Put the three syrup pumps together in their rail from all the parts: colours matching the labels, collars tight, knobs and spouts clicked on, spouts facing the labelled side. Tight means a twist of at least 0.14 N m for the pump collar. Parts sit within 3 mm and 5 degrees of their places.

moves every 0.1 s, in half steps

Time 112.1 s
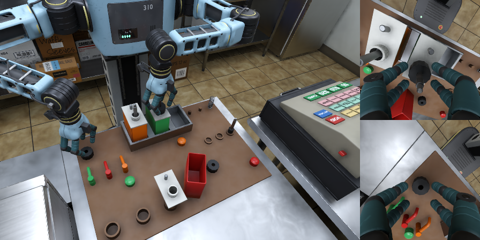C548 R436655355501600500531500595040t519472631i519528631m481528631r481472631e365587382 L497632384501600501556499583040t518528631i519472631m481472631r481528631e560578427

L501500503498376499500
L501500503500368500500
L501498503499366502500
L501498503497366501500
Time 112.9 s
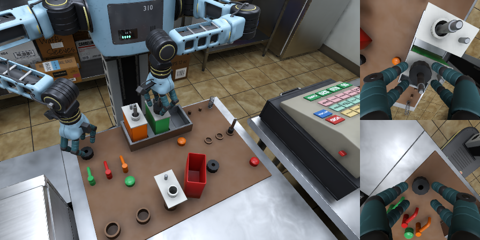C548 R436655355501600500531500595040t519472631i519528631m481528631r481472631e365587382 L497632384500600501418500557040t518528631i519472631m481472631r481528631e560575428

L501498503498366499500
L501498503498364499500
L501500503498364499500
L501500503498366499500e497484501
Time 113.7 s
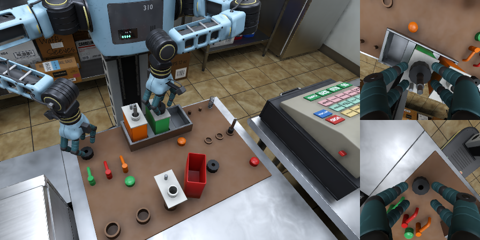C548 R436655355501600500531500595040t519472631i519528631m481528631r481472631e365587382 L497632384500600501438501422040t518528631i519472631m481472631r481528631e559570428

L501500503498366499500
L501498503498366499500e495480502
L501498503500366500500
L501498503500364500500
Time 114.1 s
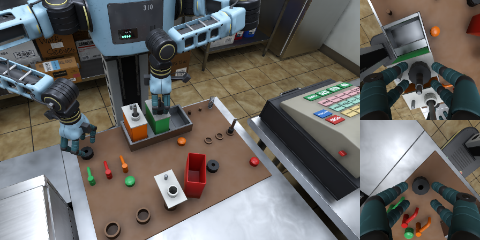C548 R436655355501600500531500595040t519472631i519528631m481528631r481472631e365587382 L497632383501600500523500403040t518528631i519472631m481472631r481528631e558567428

L500500504500364500500
L501500503500366500500
L501498503500366500500
L501498503500366500500
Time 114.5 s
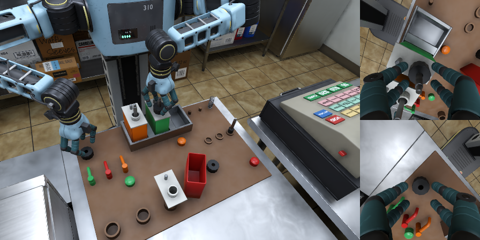C548 R436655355501600500531500595040t519472631i519528631m481528631r481472631e365587382 L497632384501600500581500441040t518528631i519472631m481472631r481528631e558565429

L501500503498374499500t500490500i500511500m500511500r500489500
L501504503498390499500t500494499i500510498m500510498r500490498e492480503
L501508503500418500500t500497500i500503500m500503500r500497500
L501510503499452502500t500496500i500504500m500503500r500496500
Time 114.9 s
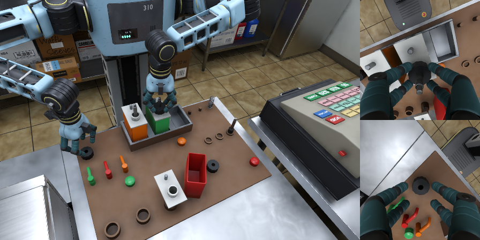C548 R436655355501600500531500595040t519472631i519528631m481528631r481472631e365587382 L497632384501600500599499514026t518521630i519479630m481479630r481520630e556561429

Lt500496499i500507498m500506499r500493498
Lt500485495i500523491m500523492r500477491
L503502504500500500500t500477489i500535480m500535481r500465480
L501502503t500476488i500537478m500537478r500463478
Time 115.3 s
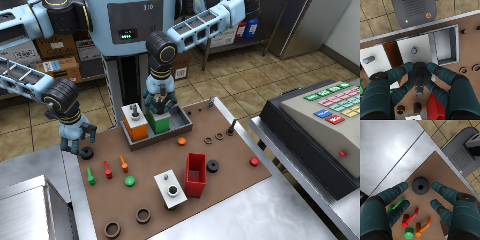C548 R436655355501600500531500595040t519472631i519528631m481528631r481472631e365587382 L497633384500600500597500524021t518518630i519482630m481482630r481518630e556561429

L501502503500516500500
L503502504500544500500t500479490i500535479m500535479r500465479
L503502504500578500500
L503502504500608500500t499479490
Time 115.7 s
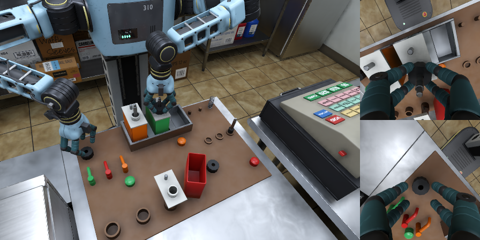C548 R436655355501600500531500595040t519472631i519528631m481528631r481472631e365587382 L497633384500600500600500503018t520517629i519482630m481483630r481517630e557562429

L501502503500626500500
L503502504500634500500
L503502504501636498500
L503502504501636498500
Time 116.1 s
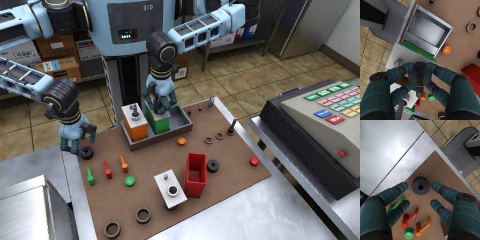C548 R436655355501600500531500595040t519472631i519528631m481528631r481472631e365587382 L497633384500600500575500434018t519517629i519482630m481483630r481517630e558566429

L501504503501638498500
L501502503500638500500
L503502504500638500500
L503502504500636500500
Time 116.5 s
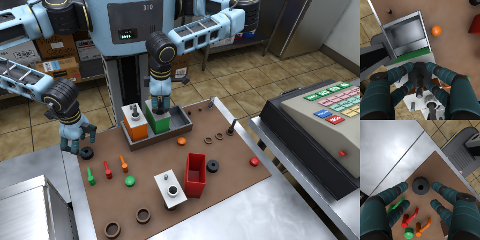C548 R436655355501600500531500595040t519472631i519528631m481528631r481472631e365587382 L497633384500600501504501400018t519517629i519482630m481483630r481517630e559569428

L503502504500636500500e501510498
L503502504500638500500
L503502504500638500500
L501502503500638500500
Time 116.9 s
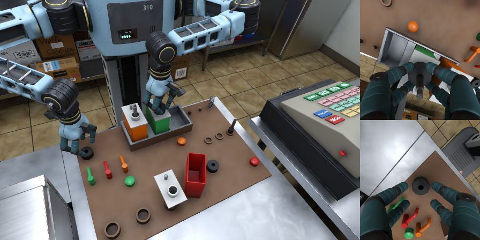C548 R436655355501600500531500595040t519472631i519528631m481528631r481472631e365587382 L497633384500600501430501428018t519517629i519483630m481483630r481517630e559571428

L501502503500636500500
L501502503500636500500
L503502504499636502500
L503502504499638502500
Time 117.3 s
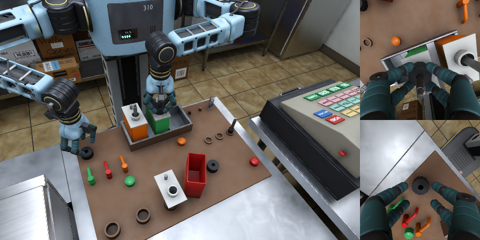C548 R436655355501600500531500595040t519472631i519528631m481528631r481472631e365587382 L497634384501600500401501490018t519517629i519482630m481483630r481517630e559574428

L501502503500638500500
L501502503500638500500
L501502503500638500500
L501502503502638501500e502504501
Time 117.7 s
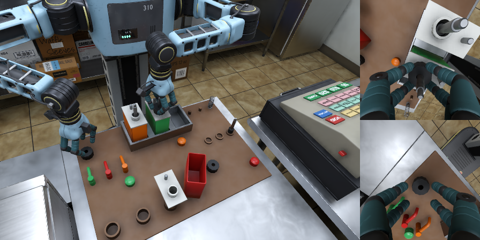C548 R436655355501600500531500595040t519472631i519528631m481528631r481472631e365587382 L497634384501600500431500572018t519517629i519482630m481483630r481517630e560576427

L501502503502636501500
L501502503500636500500
L501502503500636500500
L501502503500638500500t499480491i501535479m501534479r501465479
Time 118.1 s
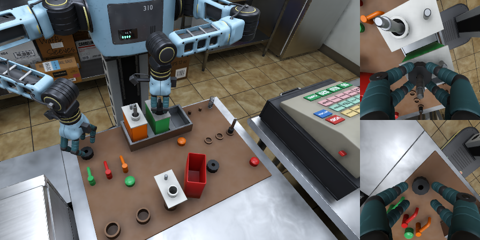C548 R436655355501600500531500595040t519472631i519528631m481528631r481472631e365587382 L497634384500600500494500600018t519517629i519482630m481483630r481517630e560576427

L501502503502630501500
L501502503502614501500
L501502503500584500500
L501502503500550500500
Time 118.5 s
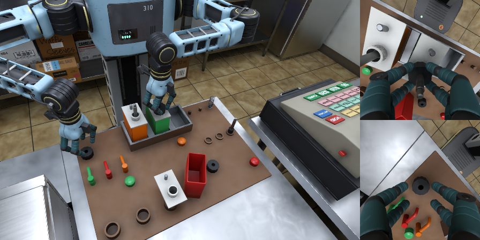C548 R436655355501600500531500595040t519472631i519528631m481528631r481472631e365587382 L497634384500600500566500575018t519517629i519483630m481483630r481517630e560578427

hold
hold
hold
hold
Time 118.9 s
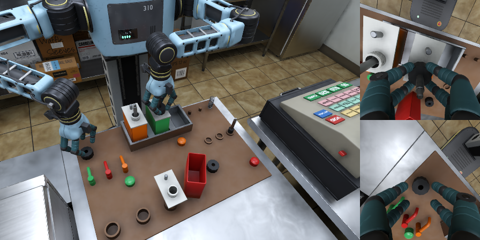C548 R436655355501600500531500595040t519472631i519528631m481528631r481472631e365587382 L497634384500600500573500569018t519517629i519483630m481483630r481517630e560578427

R501510503 Lt499489496i501519492m501519492r501481492
R503520504499500502500 L501500503t500501500i500501500m500501500r500501500
R504532505 L503496504t500502500i500498500m500498500r500502500
R505538503 L503492504t500503500i500496500m500496500r500503500
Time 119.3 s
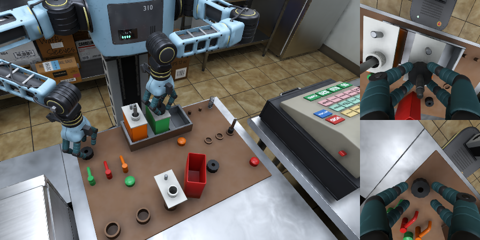C548 R436659355500600500531500595040t519472631i519528631m481528631r481472631e366588381 L497634384500600500573500569024t519520629i519480630m481480630r481520630e560578427

R505540503 L503488504t500506500i500493500m500493500r500507500
R503536504t500506500i500494500m500494500r500506500 L501486503500496500500t500509501i500492500m500492500r500508500
R500528504t500503499i500495499m500496499r500504499 L501490503500472500500t500506502i500494501m500494501r500506501
R500520504t500511497i500482495m500482495r500518495 L501494503500440500500i500497501
